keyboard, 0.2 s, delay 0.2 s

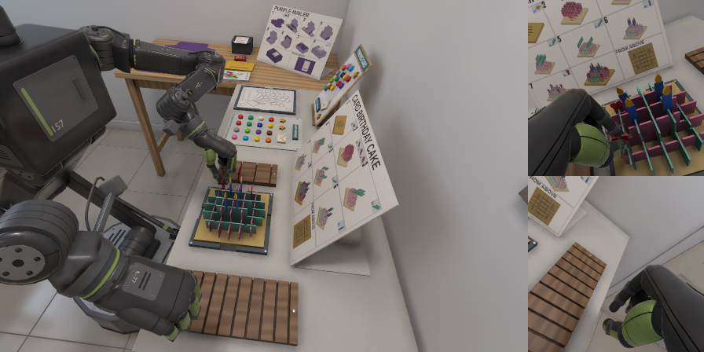R -112 429 140, 0 100 0, 99 0 -11, 2, tips 15 34 125, 16 59 125, 6 44 74, -10 41 66, -21 39 59. L -87 499 486, 5 95 -31, -100 5 -1, 0, tips 15 -40 124, 17 -53 126, 7 -43 69, -10 -42 61, -22 -40 55. Base. Camera 591, 3 70 71, 100 -5 0

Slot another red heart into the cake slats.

L> f5
